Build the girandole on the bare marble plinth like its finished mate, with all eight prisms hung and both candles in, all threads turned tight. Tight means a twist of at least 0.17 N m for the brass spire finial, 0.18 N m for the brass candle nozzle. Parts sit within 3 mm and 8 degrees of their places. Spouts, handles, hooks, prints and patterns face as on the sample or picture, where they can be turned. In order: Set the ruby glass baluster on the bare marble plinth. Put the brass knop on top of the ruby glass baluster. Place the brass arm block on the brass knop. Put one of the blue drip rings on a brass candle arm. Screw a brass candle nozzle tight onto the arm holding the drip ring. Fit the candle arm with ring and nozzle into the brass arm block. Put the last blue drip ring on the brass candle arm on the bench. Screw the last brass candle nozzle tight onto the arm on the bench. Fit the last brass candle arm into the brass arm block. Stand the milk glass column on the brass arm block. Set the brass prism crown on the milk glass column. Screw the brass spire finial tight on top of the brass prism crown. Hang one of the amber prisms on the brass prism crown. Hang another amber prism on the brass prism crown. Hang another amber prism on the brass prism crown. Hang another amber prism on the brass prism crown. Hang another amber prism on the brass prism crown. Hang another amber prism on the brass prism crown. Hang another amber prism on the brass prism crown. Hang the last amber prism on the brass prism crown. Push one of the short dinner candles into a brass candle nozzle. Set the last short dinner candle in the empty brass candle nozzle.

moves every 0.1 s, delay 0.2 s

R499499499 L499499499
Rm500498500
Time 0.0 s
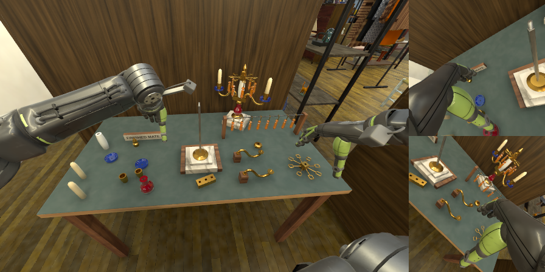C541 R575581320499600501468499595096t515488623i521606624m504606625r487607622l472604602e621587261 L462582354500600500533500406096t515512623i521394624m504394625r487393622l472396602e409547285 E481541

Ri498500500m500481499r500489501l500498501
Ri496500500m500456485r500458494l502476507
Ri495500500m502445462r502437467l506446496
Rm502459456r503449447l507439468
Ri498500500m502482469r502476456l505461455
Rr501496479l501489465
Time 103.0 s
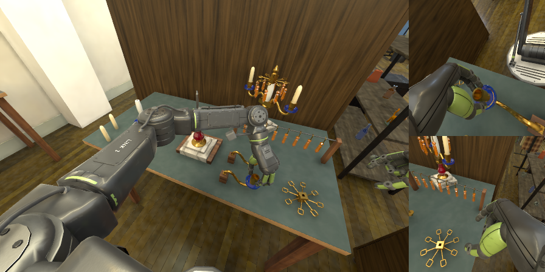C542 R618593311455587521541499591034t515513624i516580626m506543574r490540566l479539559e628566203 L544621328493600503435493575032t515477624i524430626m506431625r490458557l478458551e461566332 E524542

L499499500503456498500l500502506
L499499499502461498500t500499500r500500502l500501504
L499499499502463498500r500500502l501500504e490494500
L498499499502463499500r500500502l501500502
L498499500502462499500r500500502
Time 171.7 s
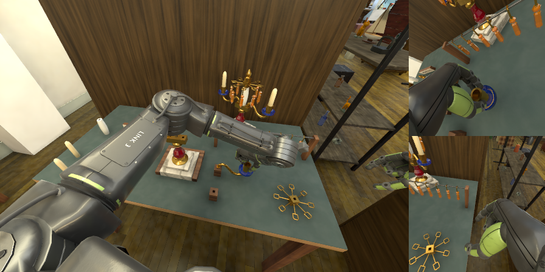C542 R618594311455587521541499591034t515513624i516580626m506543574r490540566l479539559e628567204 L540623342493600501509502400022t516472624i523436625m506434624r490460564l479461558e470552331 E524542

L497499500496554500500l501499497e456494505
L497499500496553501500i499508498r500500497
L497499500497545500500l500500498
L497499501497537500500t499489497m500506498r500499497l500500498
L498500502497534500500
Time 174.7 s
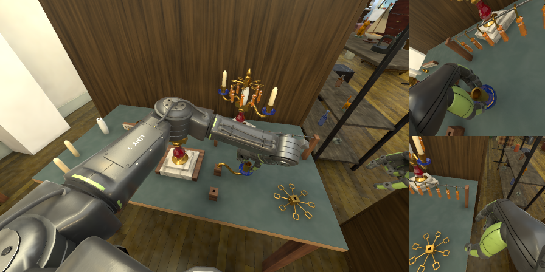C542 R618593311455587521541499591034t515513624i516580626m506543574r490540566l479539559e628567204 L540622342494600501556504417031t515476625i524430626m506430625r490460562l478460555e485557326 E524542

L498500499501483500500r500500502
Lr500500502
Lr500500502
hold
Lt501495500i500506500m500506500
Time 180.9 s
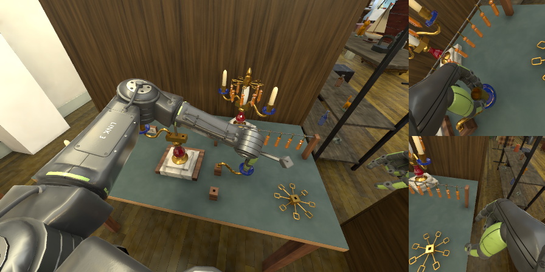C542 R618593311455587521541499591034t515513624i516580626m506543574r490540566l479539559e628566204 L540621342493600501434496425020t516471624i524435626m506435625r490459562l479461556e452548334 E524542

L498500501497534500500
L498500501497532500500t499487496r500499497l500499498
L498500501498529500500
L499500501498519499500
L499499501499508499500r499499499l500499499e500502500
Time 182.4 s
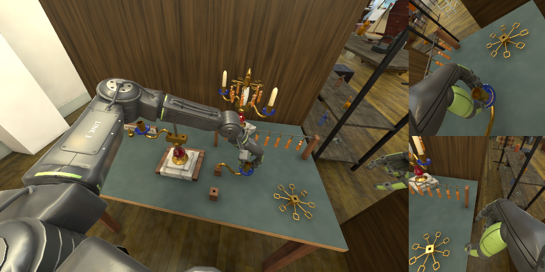C542 R618594311455587521541499591034t515513624i516580626m506543574r490540566l479539559e628567203 L540622342493600502404494473028t515475624i524432626m506431625r490458557l478458552e447548333 E524542

L500499500503456499500i500501500r500503504e525502499
L501499500504450499500r500502504l500500502
L500499499504446499500
L500497500504445499500l500500502e547506493
L500499500504445500500r500499502l500500502
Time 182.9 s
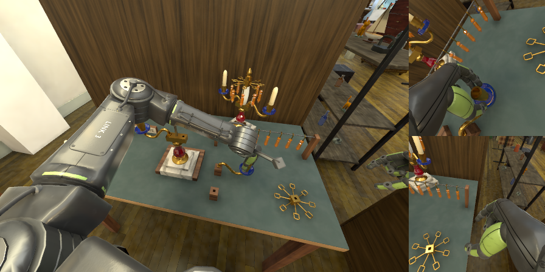C542 R618593311455587521541499591034t515513624i516580626m506543574r490540566l479539559e628567204 L540621342494600501454498411032t515477624i524429626m506429625r490461563l478460556e461550333 E524542

L500499500504446500500
L499501499503445499500e544515485
L499500499503447499500l501500501
L500498499503455500500
L499499499502466500500
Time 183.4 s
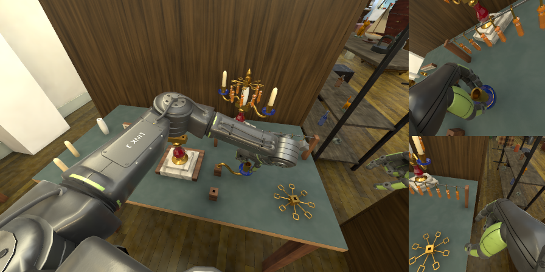C542 R618593311455587521541499591034t515513624i516580626m506543574r490540566l479539559e628567204 L540622343495600502553505415032t515477624i524430626m506429625r490460566l478460558e484557326 E524542

L498500499501481500500l500501501
hold
L499499500
hold
Lt500496500i500506500m501504500
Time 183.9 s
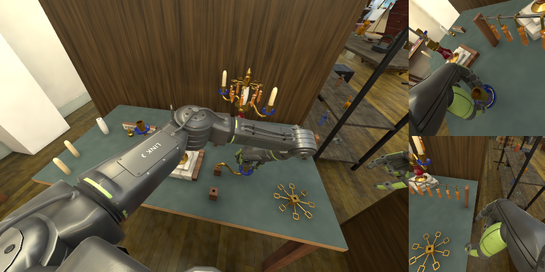C542 R618593311455587521541499591034t515513624i516580626m506543574r490540566l479539559e628567204 L540622342493600502583506444032t515477624i524430626m506429625r490460566l479461560e490561323 E524542

Lm501505500
L498499499500503500500t500496500i499506500m500505500
L498499499499513500500t500496500i499502500m499500500
L499499499498525500500m500499499e486487508
L499499499497538500500t500499500i500504499m500502499e479480512
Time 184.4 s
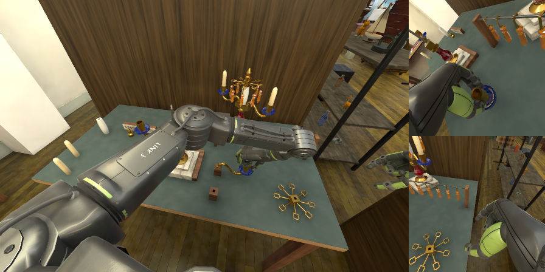C542 R618593311455587521541499591034t515513624i516580626m506543574r490540566l479539559e628567204 L540622342493600502578506437024t515473624i524434626m506433626r490460566l478461560e489560323 E524542

L498499499497548500500t500494498i500507498m500505499r500500498l500499498
L497500499496552500500t500491498i499508498m500507499r500500497l501500497
L497499499496553501500t500489497l501499497
L498499499496554501500t500488497i499507498m500505498r500500497l501499497
L498500499496554501500t500487496i499507498m500505498r500500497e453491509
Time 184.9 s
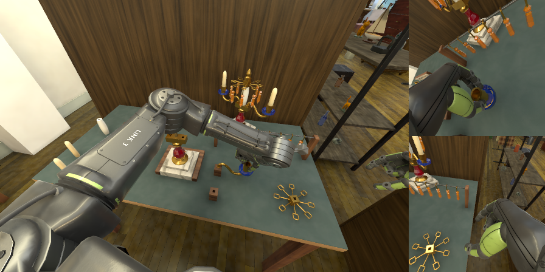C542 R618594311455587521541499591034t515513624i516580626m506543574r490540566l479539559e628567204 L540622342494600501502501400021t516472624i524437625m506435625r490460563l479461557e471552331 E524542

L497500499496554500500l500500498
L497499500496553500500r500500497l500500498
L497499500496546500500m500506498l500500498e471497501
L498500501497538500500
L498500501497534500500r500499498l500499498
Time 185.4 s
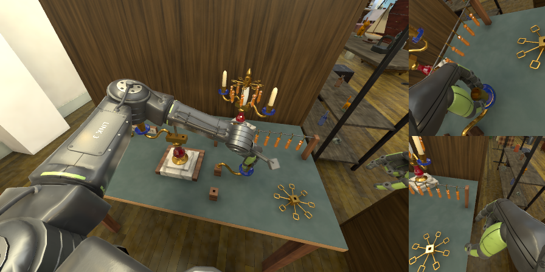C542 R618594311455587521541499591034t515513624i516580626m506543574r490540566l479539559e628567203 L540622342493600501418495443020t516471624i524436626m506435625r490460559l479460554e450549334 E524542

L498500502497532500500
L498499502498530500500
L498499501498520500500t499488497r500499499l500499499
L498499501499508500500
hold
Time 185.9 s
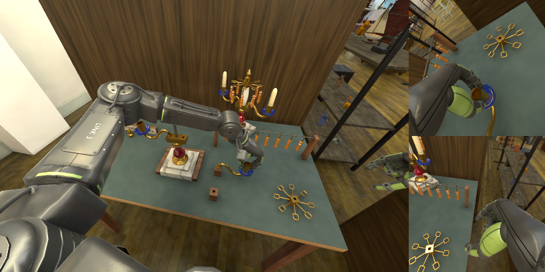C542 R618594311455587521541499591034t515513624i516580626m506543574r490540566l479539559e628567203 L540623342494600501400494495020t516471624i524436626m506435625r490459557l478459552e446552334 E524542

Lr499499499
Lt500490497m500506498
Lt500495499i499503499m500503499
L499499500500498500500t500501500i500499500m500499500r501501501
L499499500500489500500t500503500i500497500m500497500
L499499499501478500500t500505500i500496500m500496500
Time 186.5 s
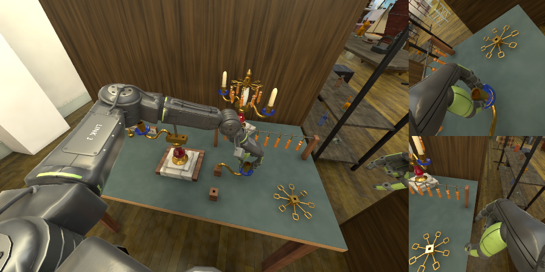C542 R618594311455587521541499591034t515513624i516580626m506543574r490540566l479539559e628567203 L540623342494600501400494495022t515472624i524435626m506434625r490458556l478458551e446552334 E524542

L499499498502470500500t500504500e504492499
L499499498503466500500t500502500i500498500e506506500
Re500499501 L500499499503464499500
L501498500503458498500m500501500
L501499500503451499500i500499500
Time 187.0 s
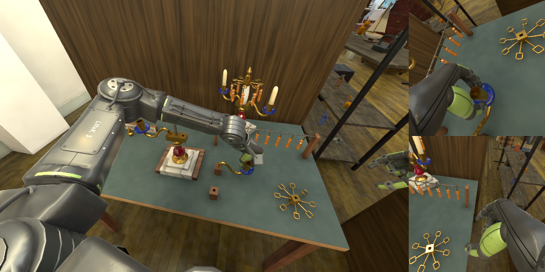C542 R618593311455587521541499591034t515513624i516580626m506543574r490540566l479539559e628567204 L540622342493600501422496438031t515476624i524431626m506429625r491459557l478458551e449550334 E524542

L500501499503446499500r499500503l500500503
L500499500504445499500r499501504l501502505
L500499499504446500500t500501500m500499500r499499505l501502506e549511491
L500499499503445500500r500501505
L500499499503445500500i499500500r500500504l500500502e546513484
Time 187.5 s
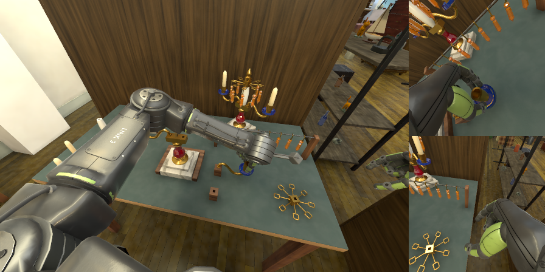C542 R618594311455587521541499591034t515513624i516580626m506543574r490540566l479539559e628567204 L540622342494600501500501400031t515476624i524430626m506430625r490459561l479460556e469555331 E524542

L499501499503446500500r500501503l500500502e546502481
L499500499503453500500
L499498500503464499500r500500501l500501501
L498499499502478500500e515514491
L499499500501491500500l500501501
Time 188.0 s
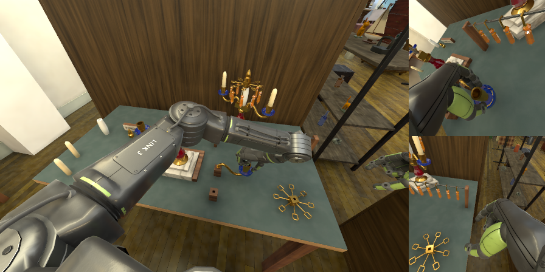C542 R618595311455587521541499591034t515513624i516580626m506543574r490540566l479539559e628567204 L540623342494600502578506438032t515477624i523430626m506429625r490460566l479460559e489560323 E524542

hold
hold
L499499499
hold
Lt500496501i500506500m500505500
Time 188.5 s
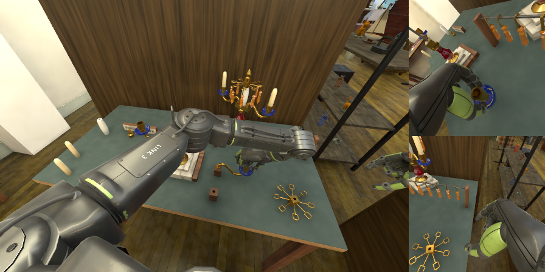C542 R618594311455587521541499591034t515513624i516580626m506543574r490540566l479539559e628567203 L540623342494600502583506445032t515477624i523430626m506429625r490460566l478461560e490562322 E524542

L498499500500501500500
L498499500499506500500t500496500i500506500m500505500
L499499499499517500500t500494500i500500499m500499500e493492505
L499499499498528500500t500494500m500499500e486481509
L499499499497541500500t500497499i500505499m500503499
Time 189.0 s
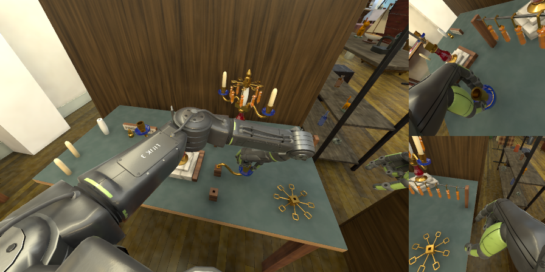C542 R618594311455587521541499591034t515513624i516580626m506543574r490540566l479539559e628567203 L540623342494600502576506435024t515472625i524434626m506433626r490460566l478461560e488561324 E524542

L497499498496550501500t500494498i499509499m500507498r500500498l501499498
L497498499496553501500t500489496i499510498m500509497r500500497
L498499499496554500500t501487496i499509498m500508497l501500497
L498499499496554500500t501485496r500500497l501500497e454490511
L498499499496554500500r500500497
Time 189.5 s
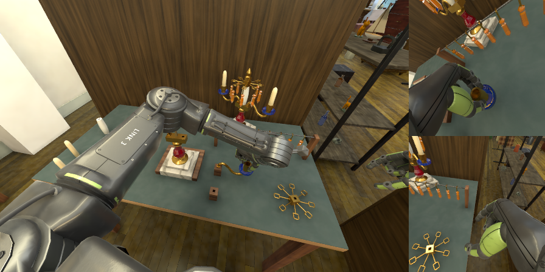C542 R618593311455587521541499591034t515513624i516580626m506543574r490540566l479539559e628567204 L540622342493600501496501400021t516471624i524437626m506435625r490460563l479460558e470552331 E524542

L498499500496554500500t500486496r500500497l500500498e456494505
L498499500497551500500r500500497l500500498
L498499500497544500500
L498500501497537500500r500499497l500499498
L498499501497533500500
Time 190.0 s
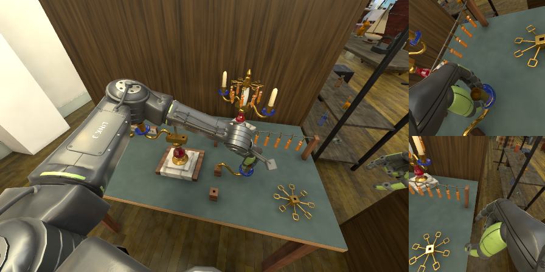C542 R618594311455587521541499591034t515513624i516580626m506543574r490540566l479539559e628567203 L540623342493600501416495446020t516471624i524436626m506435625r490460559l479460554e450549334 E524542

L498499501498531500500
L499499501498529500500m500507498r500499499l500499498
L499499501499518500500
hold
L499498500500501500500r499499499
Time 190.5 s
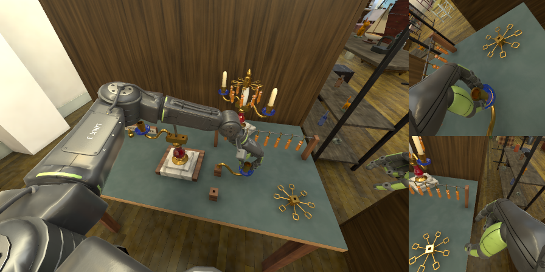C542 R618594311455587521541499591034t515513624i516580626m506543574r490540566l479539559e628567203 L540623342494600501400494495020t516471624i524437626m506435625r490459557l478459551e447552334 E524542

hold
hold
L499499500500499500500t500489497i499506498m500505498
L499499500500496500500t500496499i500502499m500502499
L499499499501486500500t500501500i500499500m500499500e503487499
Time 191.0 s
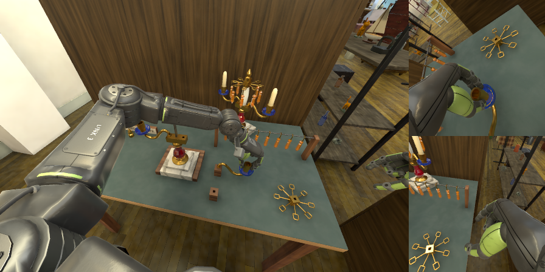C542 R618594311455587521541499591034t515513624i516580626m506543574r490540566l479539559e628567203 L540623342494600501400494496020t516471624i524437626m507435625r490458556l478459551e447552334 E524542

L498498499502475500500t500503500i500497500m500497500
L498498498502469500500t500505500i500495500m500495500e503499500
L499499499503465500500t500505500i499493500m500495500r500500503l500501504e504513501
Re500500501 L499500500503462499500t500503500r500501504l500501503
L501499500503456499500i499498500m499500500r500502507l501502506
